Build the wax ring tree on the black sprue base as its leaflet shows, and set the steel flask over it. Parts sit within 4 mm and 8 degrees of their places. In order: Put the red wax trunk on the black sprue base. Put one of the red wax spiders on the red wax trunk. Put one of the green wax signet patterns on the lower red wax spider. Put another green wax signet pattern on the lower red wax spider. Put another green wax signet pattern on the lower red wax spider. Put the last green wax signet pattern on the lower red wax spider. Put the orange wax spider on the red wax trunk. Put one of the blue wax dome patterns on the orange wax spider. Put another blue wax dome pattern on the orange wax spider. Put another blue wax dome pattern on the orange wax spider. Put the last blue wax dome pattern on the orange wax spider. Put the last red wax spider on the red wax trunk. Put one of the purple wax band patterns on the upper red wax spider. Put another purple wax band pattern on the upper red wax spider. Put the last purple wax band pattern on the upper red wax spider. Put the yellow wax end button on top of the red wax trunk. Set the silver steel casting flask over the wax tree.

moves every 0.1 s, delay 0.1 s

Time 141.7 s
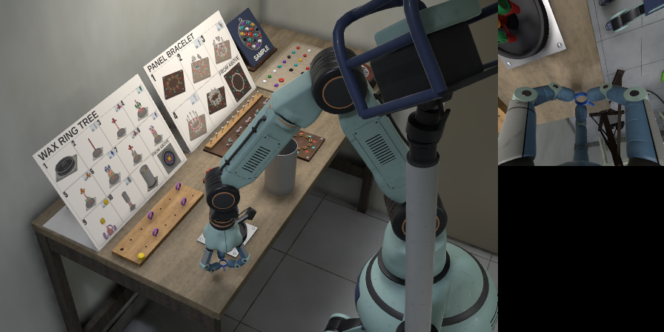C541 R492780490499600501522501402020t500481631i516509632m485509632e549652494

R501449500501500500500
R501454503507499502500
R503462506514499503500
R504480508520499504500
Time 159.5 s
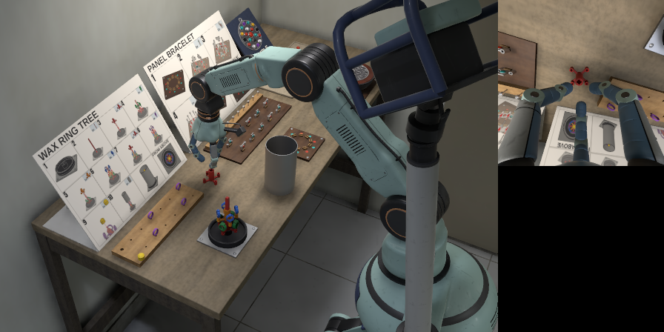C541 R479775580500600500432500426030t500477647i520512647m480512647e539672531

hold
R500500500
hold
R500504501
R501511502
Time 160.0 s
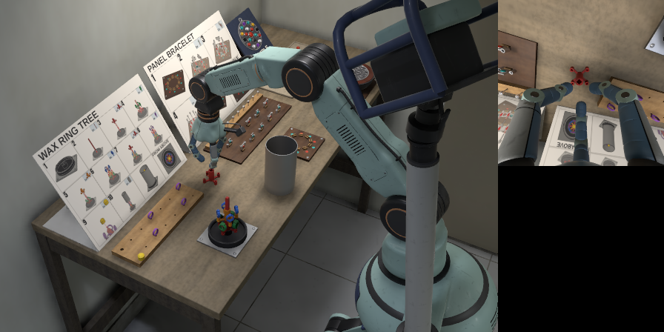C541 R479775580500600501432500426030t500477647i520512647m480512647e539672531

R502516502
R501519502
R501518502t500506500i495497500m504497500
R500516501
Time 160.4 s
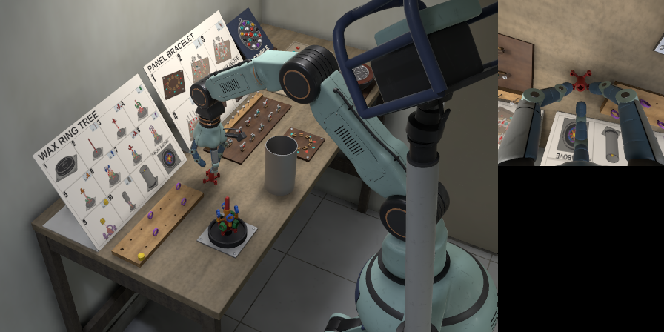C541 R480781580500600501432500426030t500477647i520512647m480512647e538674533

R500512500t500506500i495497500m504497500
Rt500506500i495497500m505497500
R500501500t500506500i495497500m505497500
Rt500506500i495497500m505497500
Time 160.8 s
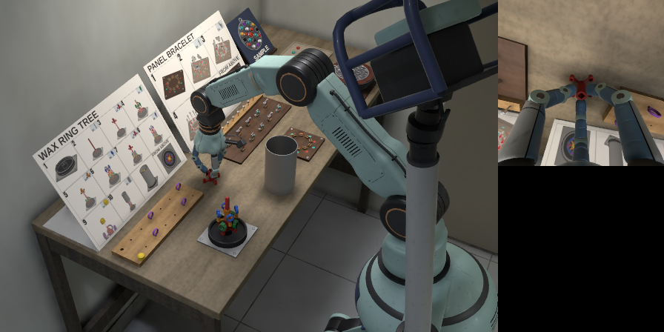C541 R480786581500600501432500426017t500484647i514508647m485508647e536676534

Rt500503498i497498498m503498498
Rt500506496i492495495m508496495
Rt500510494i487492492m513493492
R500495500t500511494i485491491m514492492
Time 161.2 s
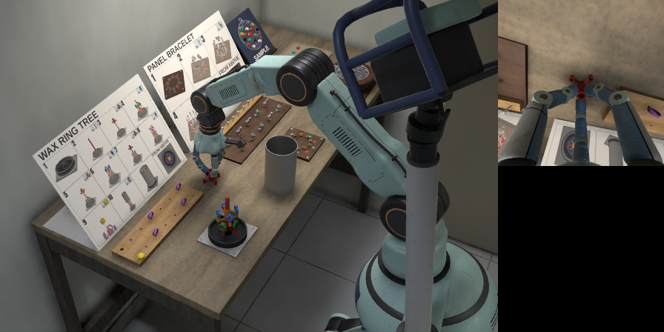C541 R480786581500600501432500426012t500487647i513507647m487507647e536676534

R500485499
R502476493500498500500
R504470482500495500500t500510495
R506467470500492500500m513493493
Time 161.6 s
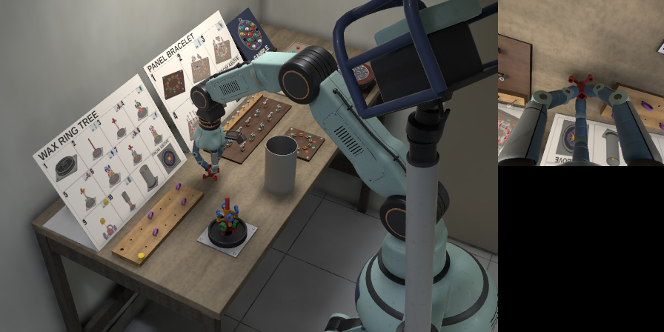C541 R480780579500600501433500426011t500488646i512507647m488507646e538673532

R508466460500490500500
R509466455499489500500
R509465454499488500500
R509465454500488499500
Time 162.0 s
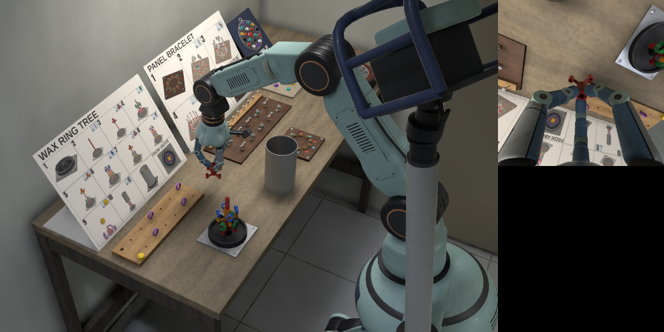C541 R483766564499600501444500417011t500488646i512507647m488506646e546660520

R509465454500488499500
R510468452499488499500
R510472451499488500500
R510479452499489500500
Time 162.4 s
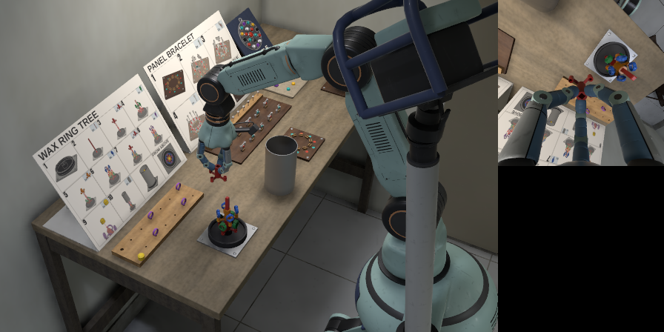C541 R487752547499600502458501409011t500488646i512507647m488506646e557649508

R509487457499491499500
R506497469499493499500
R503508483499495500500
R501511493
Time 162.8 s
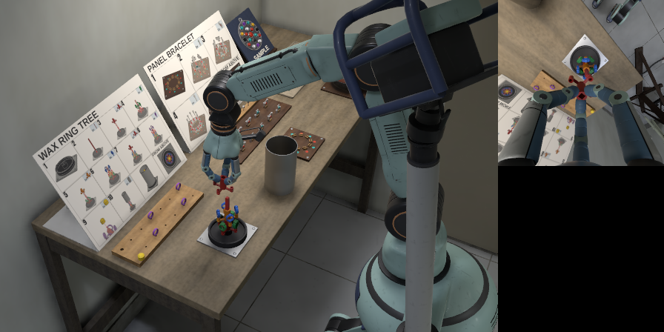C541 R491745526499600501473501404011t500488646i513507647m488506646e566644501

R500506498
Rm513494493
hold
hold
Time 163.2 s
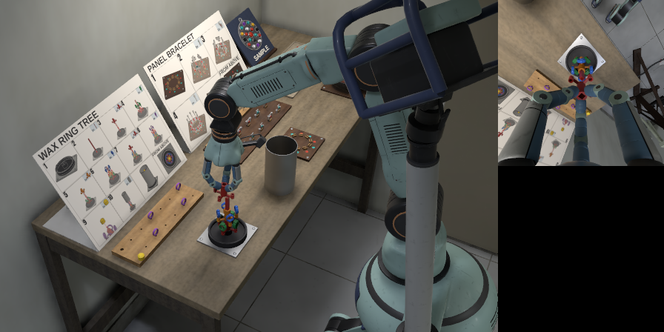C541 R492748524498600501475500403011t500488646i513507647m488507646e566645501

R503503501499502498500
R506505501499504497500
R505506501499504498500
R503507501
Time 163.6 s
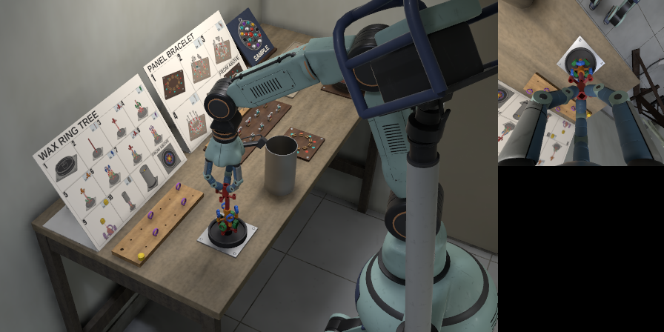C541 R493749525501600500472500404011t500488646i513507647m488507646e565645501

R501508501
R500508500
R499505500
hold
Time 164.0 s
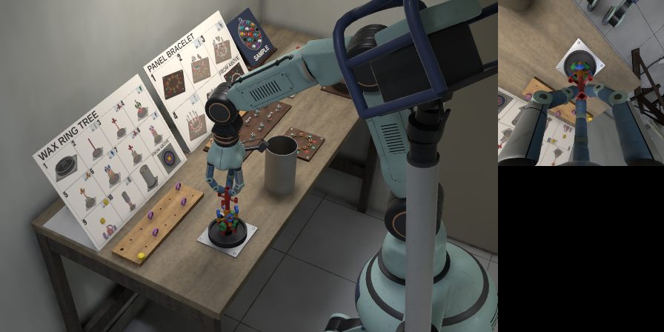C541 R494752525501600499471500404011t500488646i513507647m488507646e564645502

hold
hold
R500506501
R500512501499501499500
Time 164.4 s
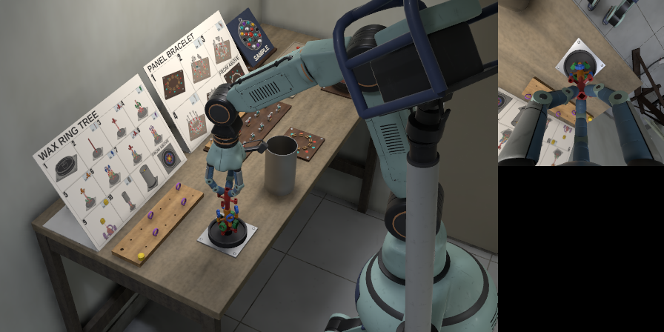C541 R494753525501600499471500404011t500488646i513507647m488507646e563646502

R500515501
R500515501499501500500
R500512501
R500508500i484492490
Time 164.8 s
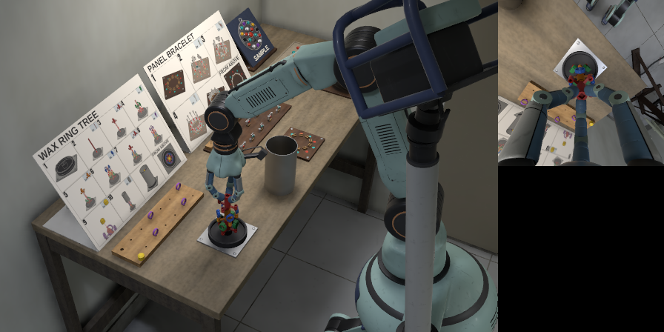C541 R494759525502600498469498405011t500488646i513507647m488507646e560647503

R500504500
hold
hold
Rt501507497i488493493m510496495
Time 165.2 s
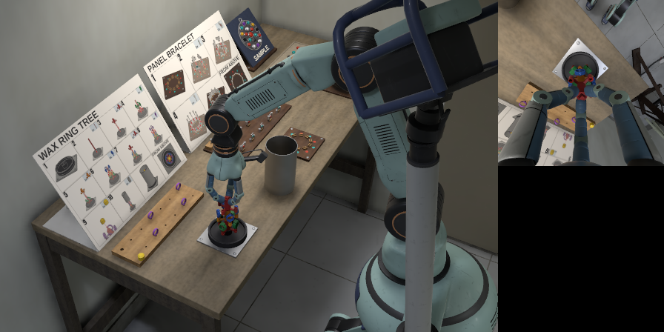C541 R494761525502600498469498405011t500488646i512507646m488507646e559648504

Rt500502499i496498498m503499499
Rt500499500i501501500m499500500
Rt500497500i502502500m497501500
Rt500495500i504502500m496502500
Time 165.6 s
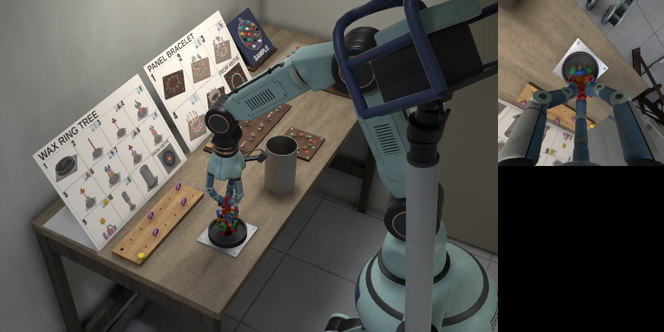C541 R494761525502600498469498405014t500486647i514508647m487508647e559648504

Rt500491500i507504500m492505500
Rt500493500i505503500m495503500
Rm497502500
hold
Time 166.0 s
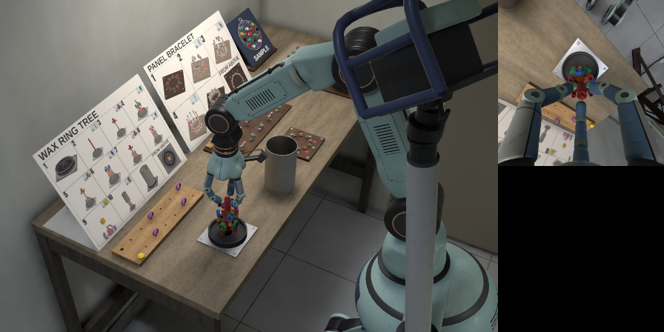C541 R494760525502600498469498405029t500477646i520512647m481511646e559648504

hold
R500490499
R499479500t500505500i495497500m504498500
R492478506500495500500
R482486514500488500500t500505500i495497500m504498500
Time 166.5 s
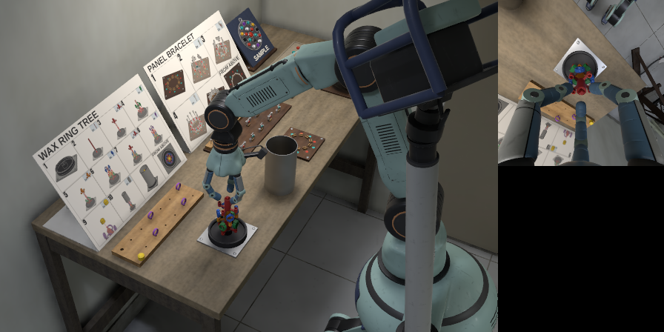C541 R493758525502600498469498405029t500477646i520512647m480511646e561647503

R470504522500480501500t500504500i496497500m504498500
R464522527501474501500t500502499i497498498m503498499
R462533529501471501500t500506498i492495496m507496497
R463538528501470501500t500501500i497499499m502499499
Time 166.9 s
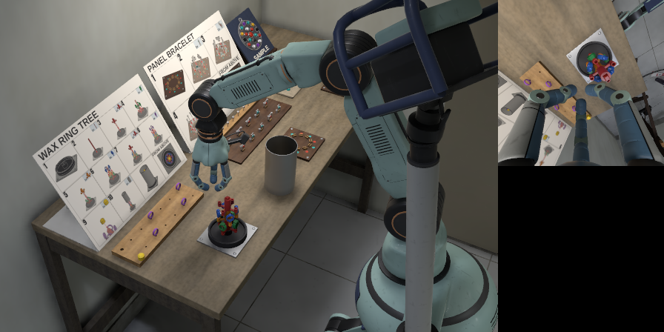C541 R484755532501600498491498400017t500484646i514508647m485509646e552652508

R465540527502471502500t500504499i494497498m505497498
R467538525502473502500t500497501i504502502m497502502
R474530520502478502500t500502500i499499500m502499500
R482521513501485502500t500498501i504502502m497501502
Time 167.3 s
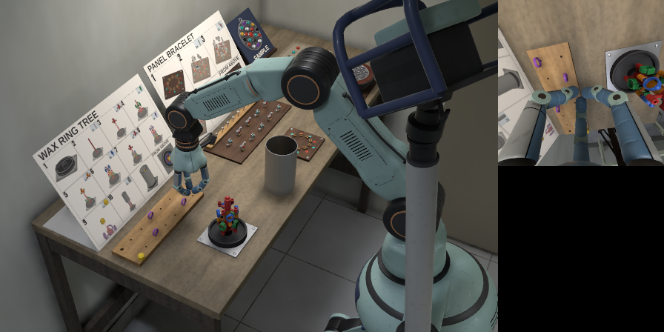C541 R467773545501600500538499407007t500487645i509505644m490506645e535667516

R491510506501492501500
R497503502m498501501
hold
hold
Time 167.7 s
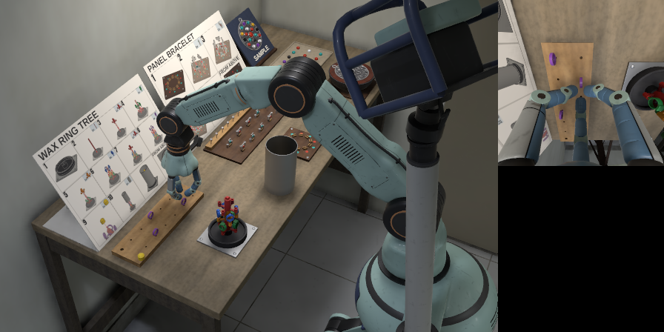C541 R462778549500600501551500414012t500486646i512507646m488507646e531673518

R501508500499500501500
R501516500498500501500
R501518500
R500516500
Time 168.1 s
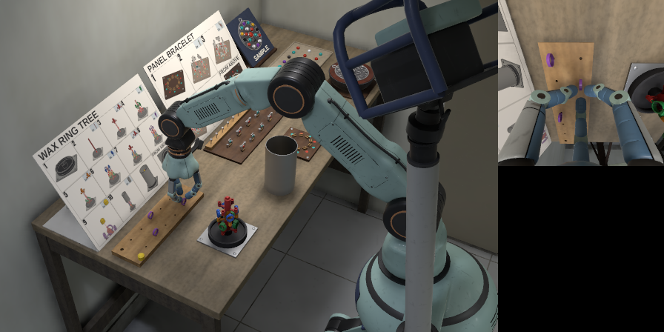C541 R462782549499600499551500414013t500485646i512507646m487507647e530674519

R500510500
hold
hold
Rt500504500i496498500m504498500
hold
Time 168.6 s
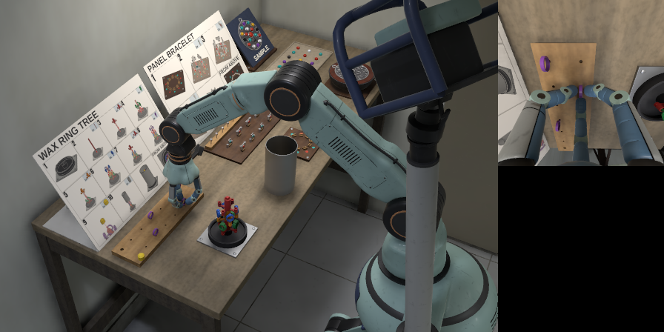C541 R462786549499600499551500414013t500485646i512507646m487507647e529676520

Rt500504500i496498500m504498500
R500500499t500504500i496498500m505497500
Rt500504500i496498500m501500500
R500500500t500501500i496497500
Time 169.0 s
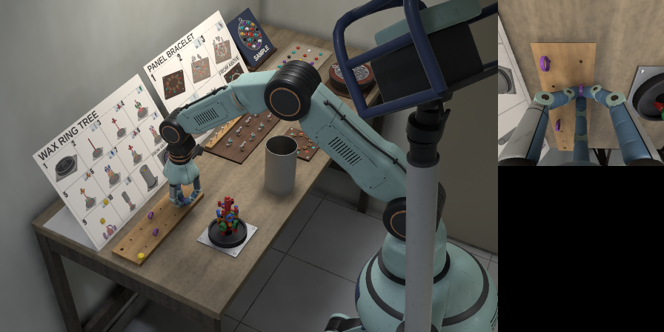C541 R462786549499600499551500414004t500490646i508505647m491505647e529676520

Ri499499498m503498498
Ri499499498
R499500500t500501499i500500499m503498499
R499500499
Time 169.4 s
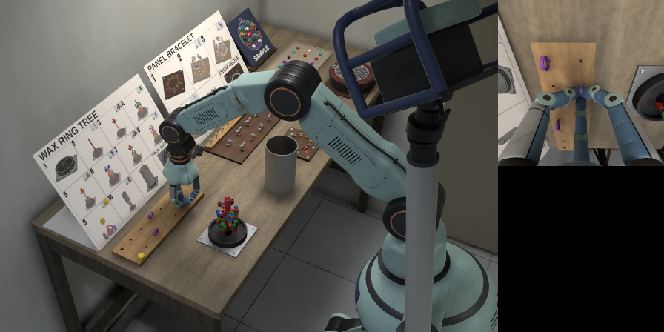C541 R462786549499600499551500414002t500490647i507504646m492505647e529676520

hold
hold
R499500500
Ri498500499
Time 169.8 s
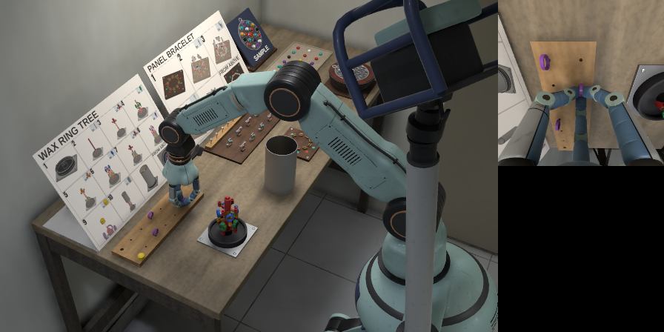C541 R462786548499600499551500414002t500491646i508504647m492505647e529676520

hold
hold
R500495500
R501489499
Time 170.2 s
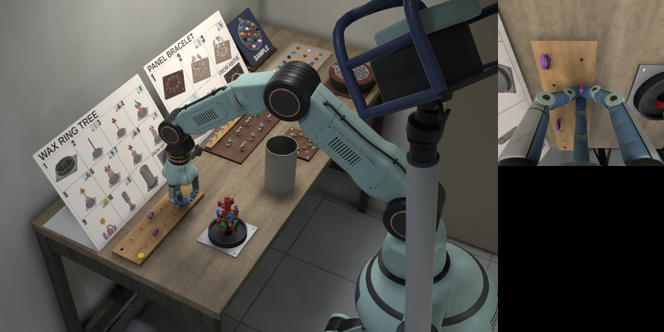C541 R461786548499600499551500414002t500491646i507505646m492504647e528676520

R501481499i499499499
R503476497
R509471490499502501500
R517469481499505501500
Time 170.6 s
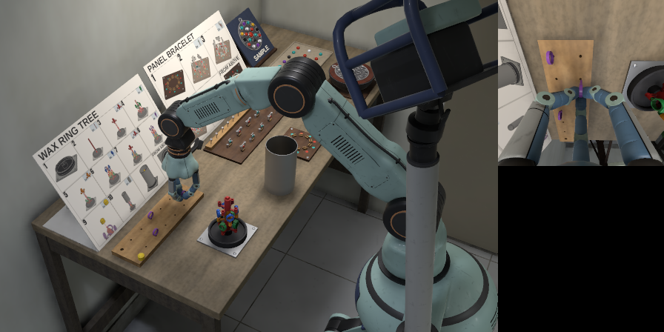C541 R462780548499600499551500414002t500491646i507504646m492504647e531672518

R524466473499507501500i499499500
R528466469498507501500
R529466468498507501500
R529466468498507500500m501499500
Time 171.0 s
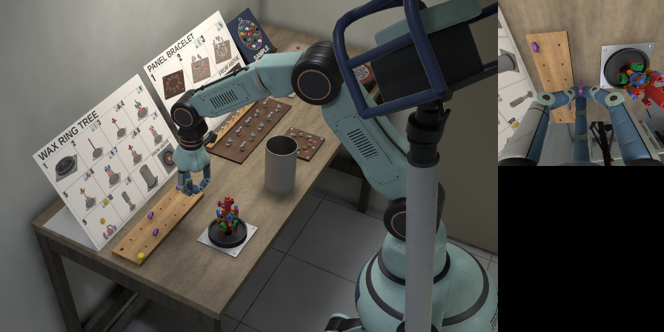C541 R471764537496600498543500410002t500491646i508504646m492504647e543658511

R531470467498507500500
R531478467497507500500m501499499
R526493471497507500500
R520507477498505500500
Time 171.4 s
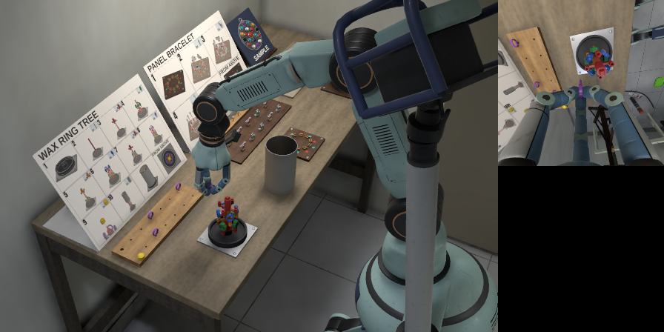C541 R484752523494600496534498406002t500491646i507504647m492504647e560647503

R510516488499503500500
R503518496499502500500
R501512500
R500504500
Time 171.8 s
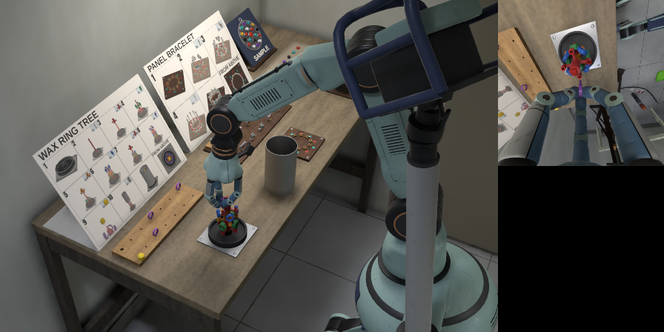C541 R490757517493600495528497404002t500491646i507504647m492504647e563646501

hold
hold
R500501501497500502500
R500501502494500504500
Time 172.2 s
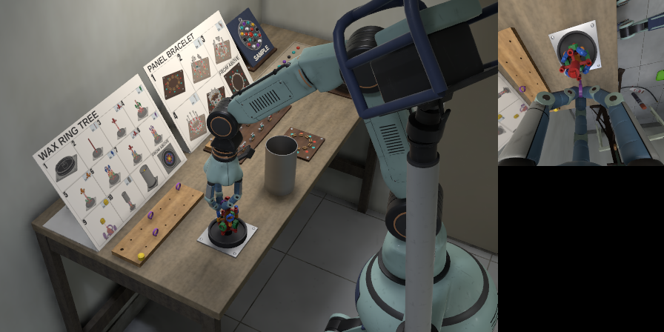C541 R490758517493600494528497404002t500491646i507504647m492504647e562646501

R501501503493500505500
R501501503493500505500
R500502503494500505500
R500503502495500504500
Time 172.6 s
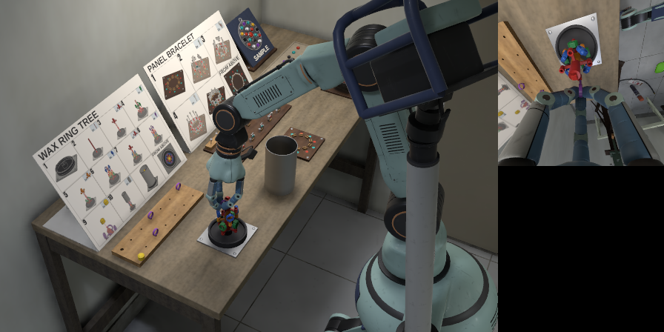C541 R490759518487598485529489405002t500491646i507504647m492504647e563646503

R500505501
R500506501499500501500
R500504500
hold
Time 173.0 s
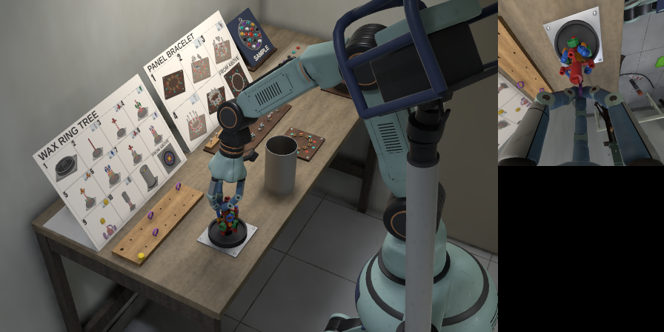C541 R490761518483597480529486405002t500491646i507504647m492504647e563646504

hold
hold
R500502500
R499503500m501500500
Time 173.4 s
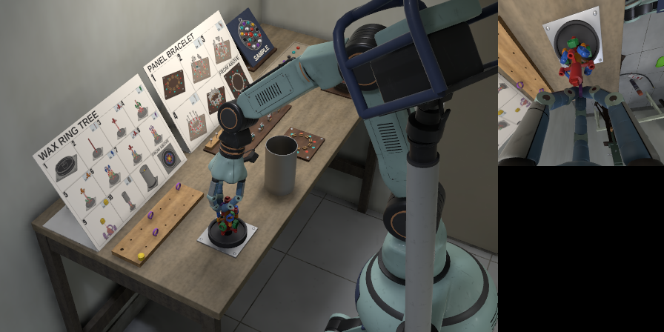C541 R490761518483597480529486405002t500491646i507504647m492504647e563646504

Ri499500500m501500500
R499501499t500499500i501501500m499500500
Rt500496500i503502500m497501500
R499500499t500495500i504502500m496502500
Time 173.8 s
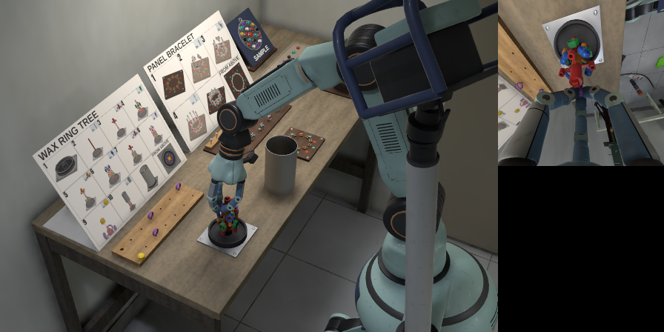C541 R489762518483597480529486405002t500490646i508504647m492504647e562647504

R499499499502500498500t500497500i504502500
R498500498504501496500
R497501496507502493500m499501500
R496501495510502490500
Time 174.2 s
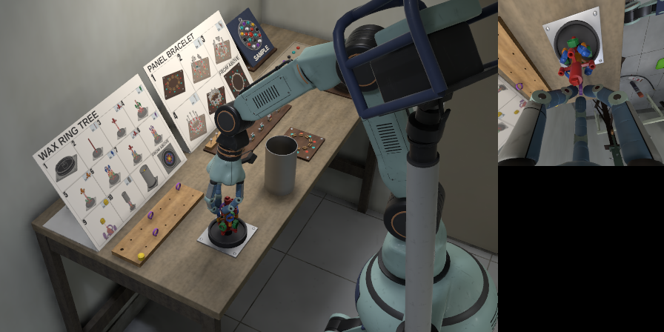C541 R489762518486598483528488405011t500486646i512506647m488506647e561647504

R495500497515503486500
R494501500518504484500m501500499
R493501501517505485500t500501500i498499499m502499499
R493501501512505488500t500502500i498499500m502499500
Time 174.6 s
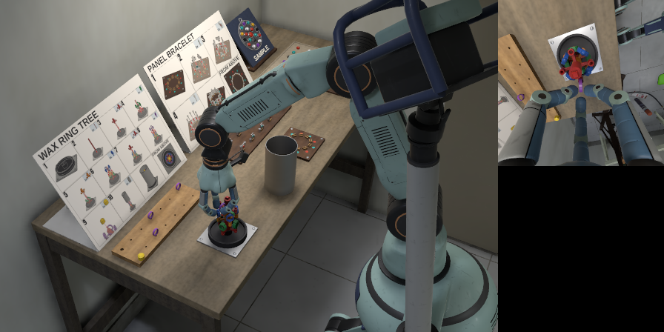C541 R488762517505600504523503403012t500486646i512507647m488507647e554650501

R494501503507503492500t500501500i499500500m501499500
R494501504504500496500i499500500m501499500
R495500504502497499500t500501500
R496500502500493500500
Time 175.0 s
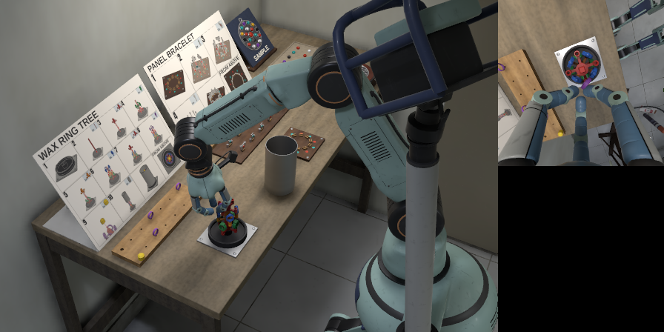C541 R485762519517597516520513403008t500488646i511506646m490506646e546654500

R502500495497487502500m501500500
R507499490495481505500m500501500
R511498491494481505500
R511499494494485504500
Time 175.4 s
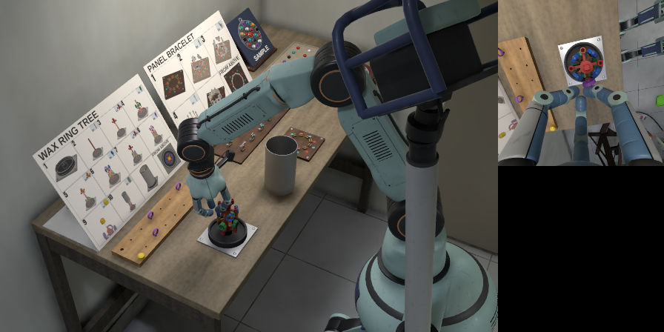C541 R485762518513598516533511406007t500489646i510506646m491505646e549652500

R507500499496492502500
R504500502
R502500503
R501500503
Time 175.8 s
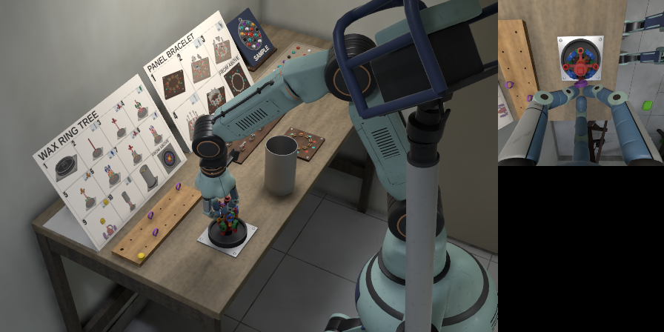C541 R488762516506599511550507413007t500489646i510506646m490506646e555649500

hold
hold
hold
hold
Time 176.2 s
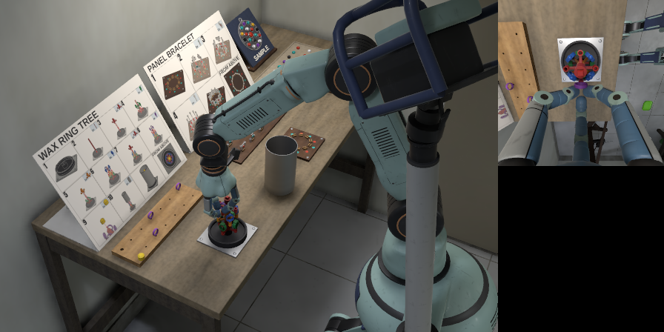C541 R489762517506599511549507413007t500489646i510506646m490506646e555649500

hold
R497494494
R493489490t500497500i502501500m497501500
R486492491499500501500
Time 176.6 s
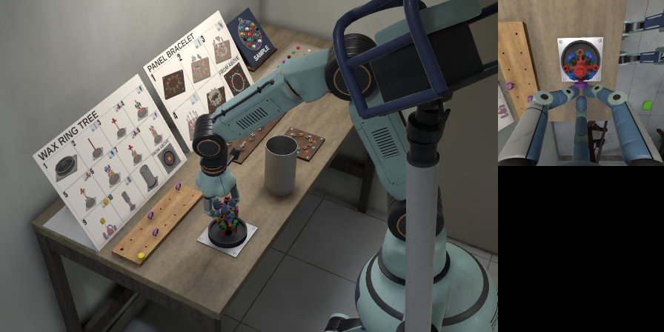C541 R488761516506599511549507413007t500489646i510506646m490506646e555649500

R479500497
R467512504498500501500
R456521508497499502500
R451526509496499503500
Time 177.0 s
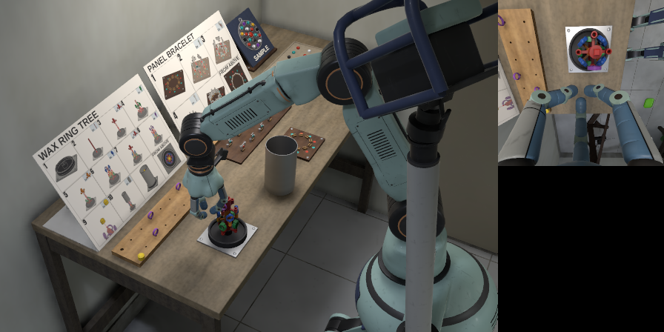C541 R479761514505599509549506413012t500486646i512507646m488507646e548653500

R449527510496499503500
R449527510496499503500
R453525509497500503500
R464519507497500503500
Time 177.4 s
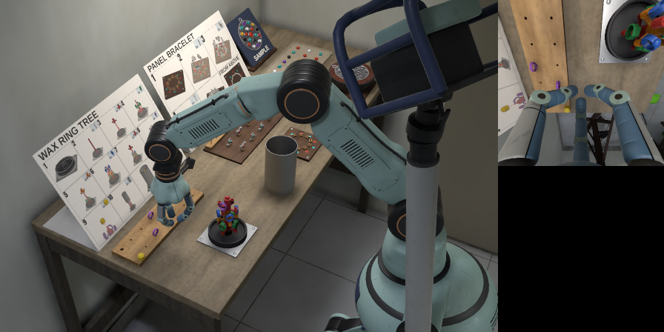C541 R457772518502600503551502414013t500486646i512507646m487507646e531668504

R475513505
R487506503
R496502501
hold
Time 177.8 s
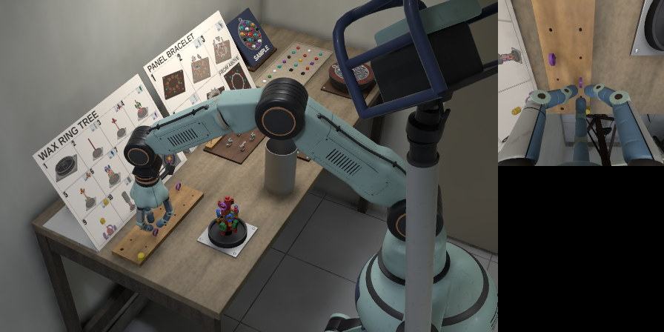C541 R445778520500600501551500414013t500486646i512507646m487507646e522678506

hold
R500508500499499501500
R500516499498499501500
R501518500
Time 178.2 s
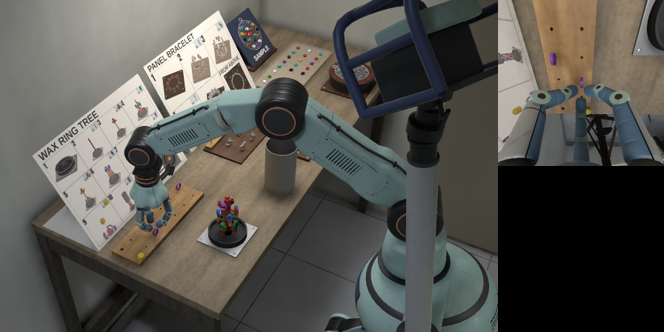C541 R445779520499600500551501414013t500486646i512507646m487507646e522678506

R500516500
R500510500
R500503500
hold
